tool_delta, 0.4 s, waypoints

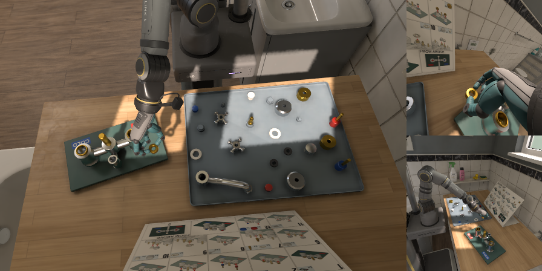R -154 638 253, 25 93 -28, -75 0 -66, 11, tips 14 22 91, 14 55 92, 5 37 57. Base. Camera 1600, -3 91 41, 100 3 0

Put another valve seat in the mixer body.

R401612440488500528498t500501499i501496499m500500500 B500500500
